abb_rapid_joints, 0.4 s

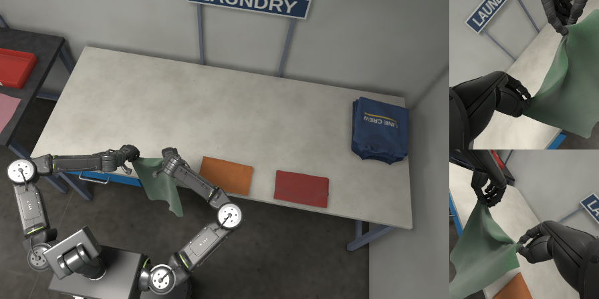R joints 105 44 -99 108 73 -55 43, 552 -87 1100, 8 4 -100, 87 49 9, 0, tips 13 42 101, 22 52 106, 3 41 102, -11 42 102, -23 43 92. L joints 111 36 -112 110 62 -56 73, 552 72 1065, 8 -2 -100, -97 25 -8, 0, tips 15 -37 101, 19 -51 106, 3 -49 104, -10 -44 103, -23 -45 92. Torso joints 755. Base. Camera -34 -413 2467, 45 6 -89, 18 -98 2
T_ROB_R: MoveAbsJ [104.9,43.7,-98.9,108.3,73.3,-54.6,43.3], vmax, fine, tool0;
T_ROB_R: g_MoveTo 0.0;
T_ROB_R: Set_thumb [13.3,41.9,101.2];
T_ROB_R: Set_index [21.6,51.9,106.3];
T_ROB_R: Set_middle [3.2,41.5,102.1];
T_ROB_R: Set_ring [-10.8,42.0,102.5];
T_ROB_R: Set_little [-23.3,42.9,91.9];
T_ROB_L: MoveAbsJ [111.1,35.7,-112.4,110.4,61.8,-56.2,73.0], vmax, fine, tool0;
T_ROB_L: g_MoveTo 0.3;
T_ROB_L: Set_thumb [15.0,-37.0,101.3];
T_ROB_L: Set_index [19.0,-51.0,105.5];
T_ROB_L: Set_middle [2.7,-48.7,104.4];
T_ROB_L: Set_ring [-10.3,-43.7,102.5];
T_ROB_L: Set_little [-23.3,-45.3,91.7];
Set_torso [754.7];
Set_base [0.0,0.0,0.0];

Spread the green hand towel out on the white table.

T_ROB_R: MoveAbsJ [105.0,43.9,-98.9,108.6,73.3,-54.7,43.4], vmax, fine, tool0;
T_ROB_R: Set_thumb [16.0,60.5,90.4];
T_ROB_R: Set_index [16.7,32.5,98.5];
T_ROB_R: Set_middle [3.4,39.8,101.2];
T_ROB_R: Set_ring [-10.8,41.9,102.5];
T_ROB_L: MoveAbsJ [111.3,35.8,-112.3,110.8,61.6,-56.5,73.4], vmax, fine, tool0;
T_ROB_L: g_MoveTo 0.0;
T_ROB_L: Set_thumb [16.2,-56.0,91.2];
T_ROB_L: Set_index [16.9,-33.5,98.2];
T_ROB_L: Set_middle [3.7,-42.7,101.4];
T_ROB_L: Set_ring [-10.4,-44.1,102.5];
Set_base [82.7,-1.6,-0.2];
